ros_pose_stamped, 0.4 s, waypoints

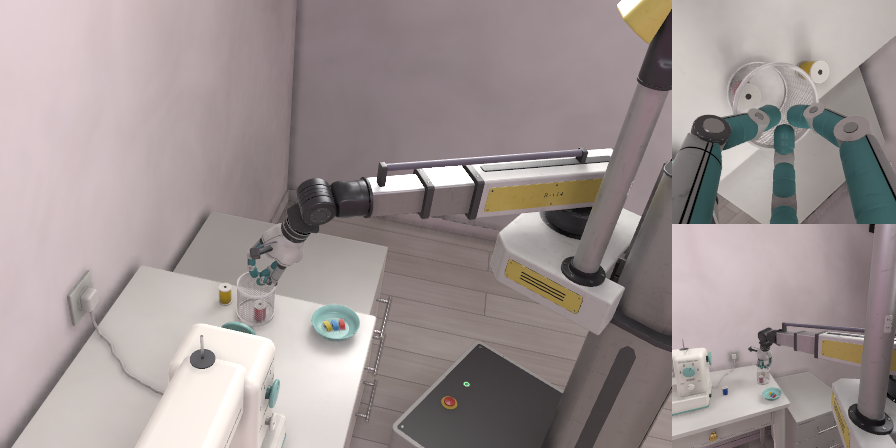R 497 558 875, 39 20 -90, 79 -57 22, 7, tips 0 -12 146, 10 6 147, -10 6 147. Camera -318 1401 1893, 48 -65 -59, -76 -64 8
pose: {position: {x: 0.4973, y: 0.5576, z: 0.8754}, orientation: {x: 0.857, y: 0.462, z: 0.227, w: 0.006}}
gripper: {position: 0.0071}
thumb: {thumb_x: 0.0000, thumb_y: -0.0119, thumb_z: 0.1465}
index: {index_x: 0.0100, index_y: 0.0057, index_z: 0.1465}
middle: {middle_x: -0.0096, middle_y: 0.0058, middle_z: 0.1467}

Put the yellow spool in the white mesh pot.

pose: {position: {x: 0.4899, y: 0.5314, z: 0.8987}, orientation: {x: 0.786, y: 0.533, z: 0.314, w: -0.009}}
gripper: {position: 0.0195}
thumb: {thumb_x: 0.0000, thumb_y: -0.0189, thumb_z: 0.1465}
index: {index_x: 0.0167, index_y: 0.0095, index_z: 0.1466}
middle: {middle_x: -0.0165, middle_y: 0.0092, middle_z: 0.1467}
